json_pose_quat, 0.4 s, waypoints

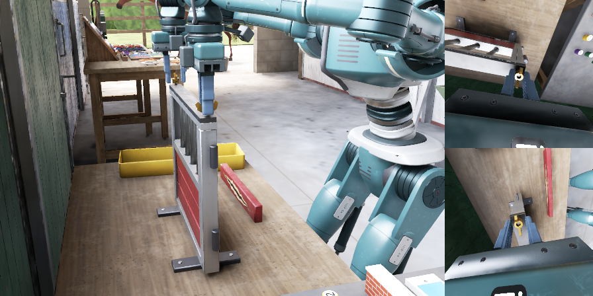R 507 -159 367, 0 -1 -100, -100 1 0, 28. L 513 216 367, 1 0 -100, 2 100 0, 17. Base. Camera 705 1036 552, -25 -92 -30, -96 27 -1
{"right": {"position": [0.507, -0.159, 0.367], "rotation": [0.004, 0.702, -0.712, 0.005], "gripper": 0.028}, "left": {"position": [0.513, 0.216, 0.367], "rotation": [0.004, 0.011, 1.000, 0.002], "gripper": 0.017}, "base": [0.000, 0.000, 0.000]}

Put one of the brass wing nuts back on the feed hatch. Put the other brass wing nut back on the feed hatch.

{"right": {"position": [0.507, -0.159, 0.368], "gripper": 0.048}, "left": {"position": [0.513, 0.216, 0.365], "rotation": [0.003, 0.011, 1.000, 0.002], "gripper": 0.048}}
